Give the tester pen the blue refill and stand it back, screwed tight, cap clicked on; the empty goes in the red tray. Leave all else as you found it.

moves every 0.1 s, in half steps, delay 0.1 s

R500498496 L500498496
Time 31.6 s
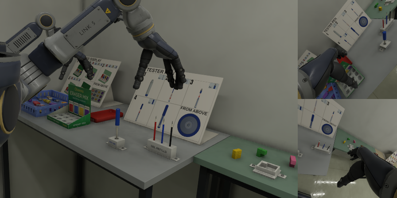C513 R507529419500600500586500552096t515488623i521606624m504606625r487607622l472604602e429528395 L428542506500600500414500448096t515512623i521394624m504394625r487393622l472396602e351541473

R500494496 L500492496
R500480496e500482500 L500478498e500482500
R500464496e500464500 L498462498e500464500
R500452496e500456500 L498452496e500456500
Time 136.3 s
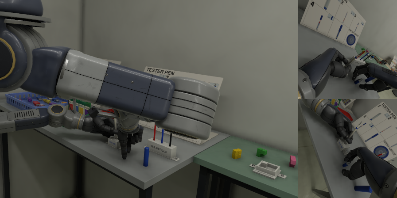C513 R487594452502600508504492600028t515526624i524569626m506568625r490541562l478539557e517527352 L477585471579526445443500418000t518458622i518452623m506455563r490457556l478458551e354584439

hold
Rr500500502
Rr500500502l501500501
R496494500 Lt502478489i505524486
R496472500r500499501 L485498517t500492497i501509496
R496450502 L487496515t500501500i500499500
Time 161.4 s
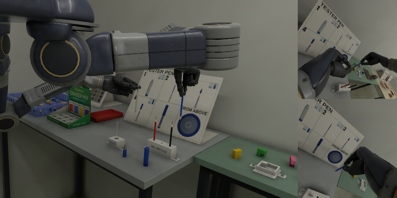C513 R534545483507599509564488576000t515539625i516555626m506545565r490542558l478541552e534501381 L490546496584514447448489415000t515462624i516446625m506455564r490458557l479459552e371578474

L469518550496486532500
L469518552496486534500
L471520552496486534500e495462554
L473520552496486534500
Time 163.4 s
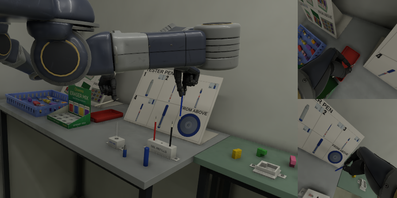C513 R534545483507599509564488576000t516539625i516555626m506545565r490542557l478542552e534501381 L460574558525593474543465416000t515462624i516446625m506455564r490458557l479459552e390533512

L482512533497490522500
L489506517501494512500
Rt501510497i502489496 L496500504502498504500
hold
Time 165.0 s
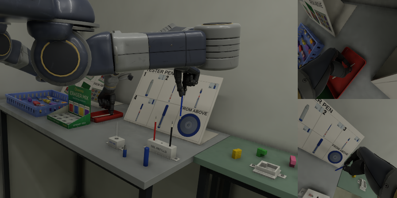C513 R534545483507599509564488576000t516538625i516554626m506545565r490542557l478542552e534501381 L457593564516595473548469418000t516462624i516446625m506455564r490458557l479459552e396537510

hold
Lt500496499i500503499
Lt499500500i500501500
Lt500502500i500499500
Lt501503500i500497500
Lt501504500i500496500
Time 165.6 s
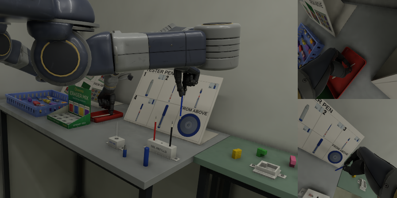C513 R534545483507599509564488576000t516538625i516554626m506545565r490542557l478542552e534501381 L457593564516595473548469418000t516464624i516445626m506455564r490458557l479459552e396537510

Li499496500
Lt499501500i499496500m500499503r500502503l500501503
Lt499500500m500501507r500503504l500501504
Lt499500500i500498500r500501506l500501503
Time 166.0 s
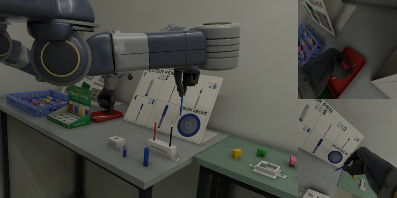C513 R534545483507599509564488576000t516538625i516554626m506545565r490542557l478542552e534501381 L457593564516595473548469418004t516467624i516440626m507455566r490459559l478460554e396537510

Lm500500503l500500502
Li500499500m500500502r500499503l500500502
Lm500500502r500500502
hold
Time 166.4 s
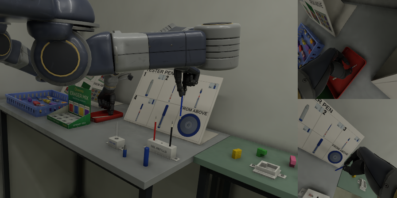C513 R534545483507599509564488576000t516538625i516554626m506545565r490542557l478542552e534501381 L457593564516595473548469418004t516467624i516439625m507456571r490459564l478460557e396537510

Lm500500501l501500501
hold
L500484498t499509500i499492500m500500501
L500458498t499512500i499489500l500501501
L498430498t500510500m500500501r500500501
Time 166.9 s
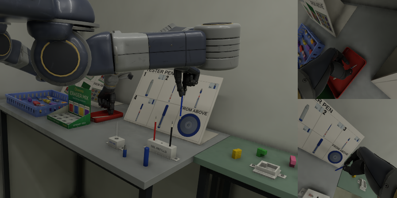C513 R534545483507599509564488576000t516538625i516554626m506545565r490542557l478542552e534501381 L457591564516595473548469418011t515471624i515435625m507456573r490460565l479460558e396536510

L498408498i500495500
L498398498e505450512
L498396496e507444512
L498396498e512444507
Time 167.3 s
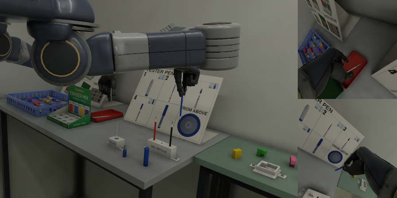C513 R534545483507599509564488576000t516538625i516554626m506545565r490542557l478542552e534501381 L456568564516595474548469418022t515479624i515428625m507456574r490460566l478461559e395526513

L500396498e514442503
L501404488500502498500
L500420472502504494500
L499448450503508486500
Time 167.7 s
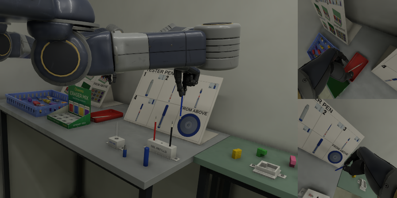C513 R534545483507599509564488576000t516538625i516554626m506545565r490542557l478542552e534501381 L457548561517595474547469417022t515479624i515428625m507456574r490460566l478461559e396516514

L500480428503514478500
L501502412504516472500
L502512404504516470500e438564494
L504518400504518468500e431552490
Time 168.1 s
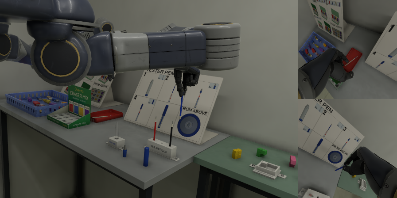C513 R534545483507599509564488576000t516538625i516554626m506545565r490542557l478542552e534501381 L458546544533591475531465412022t515479624i515428625m507456574r490460566l478461559e382527514

L504520398504518468500e439554484
L504520398504518470500e453564477
L504520400504518470500e460572468
Rt500510497 L504520400502518470500e464574462
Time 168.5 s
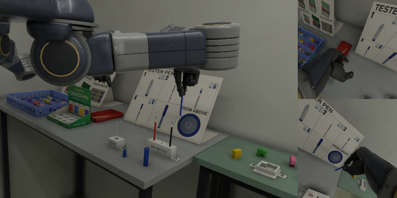C513 R534545483507599509564488576000t516538625i516554626m506545565r490542557l478542552e534501381 L459550525547584474513464408022t515479624i515428625m507456574r490460566l478461559e373537511

L504518402504518470500e467574456
L503516416504514474500e473566458
L502510436503512480500e480548465
L502506460499508488500
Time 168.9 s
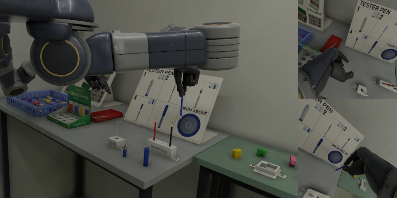C513 R534545483507599509564488576000t515538625i516554626m506545565r490542557l478542552e534501381 L461553504562573470493467406022t515479624i515428625m507456574r490460566l478461559e364554501

hold
L500500496500500498500
hold
hold
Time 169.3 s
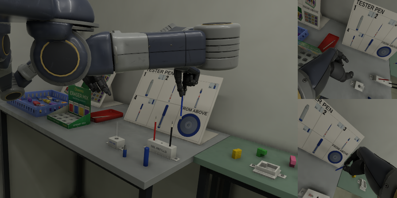C513 R534545483507599509564488576000t515538625i516554626m506545565r490542557l478542552e534501381 L461554502563571469491467406022t515479624i515428625m507456574r490460566l478461559e364556499

B496500500
B483501500
B467502501
B456502501
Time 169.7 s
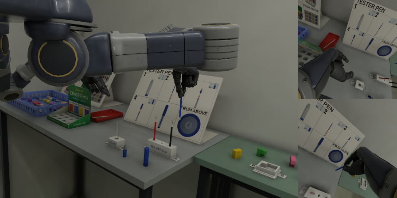C513 R531546479507599509564489576000t515538625i516554626m506545565r490542557l478542552e529501376 L457555498563571468492466406022t515479624i515428625m507456574r490460566l478461559e359556494

B453502501
B459502501
B473501501
hold
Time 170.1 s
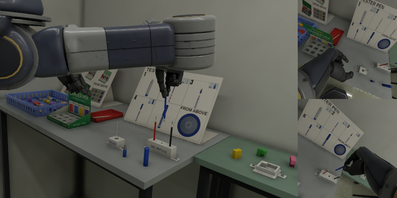C513 R516543464508599510564487576000t515538625i516554626m506545565r490542557l478542552e517501364 L442553483564571470491467406022t515479624i515428625m507456574r490460566l478461559e347556481

hold
Rt502511497i501490497
hold
hold
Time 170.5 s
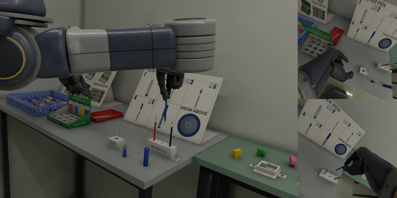C513 R519546467507599509564489576000t515539625i516555626m506545565r490542557l478542552e517501365 L445555486563571469492466406022t515479624i515428625m507456574r490460566l478461559e347556482

hold
hold
hold
hold
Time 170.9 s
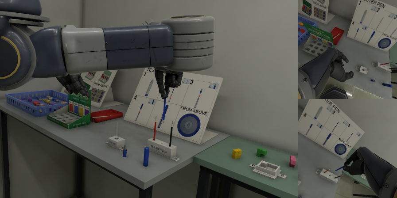C513 R517545466508599509564488576000t515539625i516555626m506545565r490542557l478542552e517501364 L444554485563571469492467406022t515479624i515428625m507456574r490460566l478461559e347556481

hold
R471498486500488500500 L498510494503508486500
R444498473500474500500 L498522494504516474500
R428498474500468500500 L498528494506518468500
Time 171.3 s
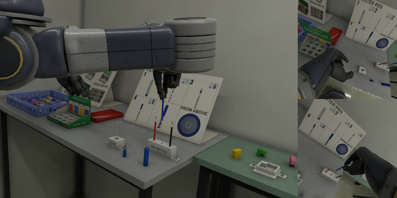C513 R512545464507599510557488582000t515539625i516555626m506545565r490542557l478542552e517502361 L444556484568565466483469406022t515479624i515428625m507456574r490460566l478461559e342563474

R423500485498464500500e501504490 L504530494506518468500
R426500502498464502500e500500504 L516536493506516468500
R429500516498464502500 L528542492506516468500e495548410
R428500528498462500500 L543550489506518468500
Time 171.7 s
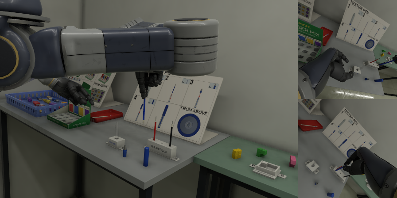C513 R495545464504599510533490594000t515539625i516555626m506545565r490542557l478542552e517503362 L448564483577549459464480409022t515479624i515428625m507456574r490460566l478461559e338576452

R426500535498462500500 L553556489506518468500
R428500534498464502500 L565562486506518468500
R432500532500468502500e493506543 L569564484506518470500
R451504523500476502500 L559556486507514476500
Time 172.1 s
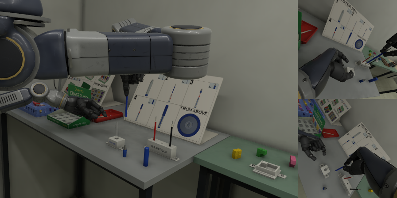C513 R482545471501600509509491599000t515539625i516555626m506545565r490542557l478542552e517505369 L460574480580534450450492414022t515479624i515428625m507456574r490460566l478461559e340580445

R473508512500486500500 L544542491505508482500
R488506503 L524522495501504490500e513502509
L506506496e502498508
hold
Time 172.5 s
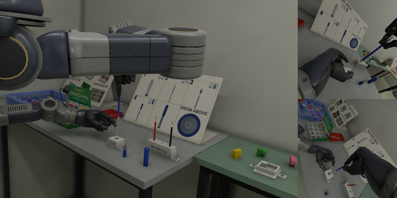C513 R477547474500600509500491600000t515539625i516555626m506545565r490542557l478542552e515506374 L468582479580526446445500417022t515479624i515428625m507456574r490460566l478461559e345581446

hold
hold
hold
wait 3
R498502496
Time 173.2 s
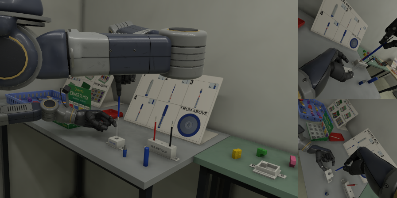C513 R477547473500600509500491600000t515539625i516555626m506545565r490542557l478542552e516506374 L468582478580526446445500417022t515479624i515428625m507456574r490460566l478461559e344580446

R496504494
R496504494
R496504496
R498504496
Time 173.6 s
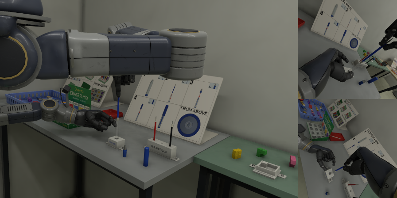C513 R476548473500600509500491600000t515539625i516555626m506545565r490542557l478542552e516506374 L468582478580526446445500417022t515479624i515428625m507456574r490460566l478461559e344580446

hold
R500500498
R500504498
R498506498
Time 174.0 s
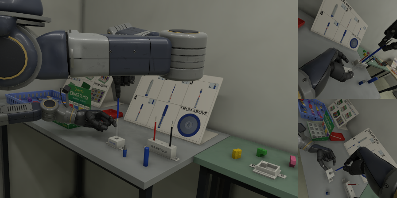C513 R476549473500600509500491600000t515539625i516555626m506545565r490542557l478542552e516507374 L468582479580526446445500417022t515479624i515428625m507456574r490460566l478461559e344580446

R498504498
R498502498
hold
hold
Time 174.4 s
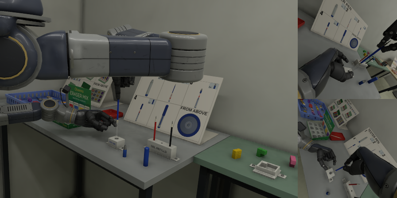C513 R476549473500600509500491600000t515539625i516555626m506545565r490542557l478542552e516507374 L468582479580526446445500417022t515479624i515428625m507456574r490460566l478461559e344580446

hold
R500510500
R500522500
R500530500
R500534500498500500500
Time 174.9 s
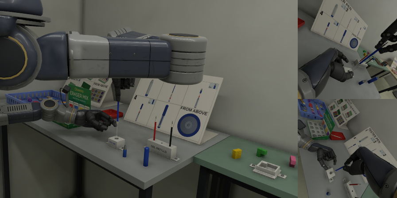C513 R476553473500600509500491600000t515539625i516555626m506545565r490542557l478542552e516510374 L468582478580526446445500417022t515479624i515428625m507456574r490460566l478461559e344580446

R498544498e500518500
R498552498e500522500
R498554498e500532498
R500548498e498532500
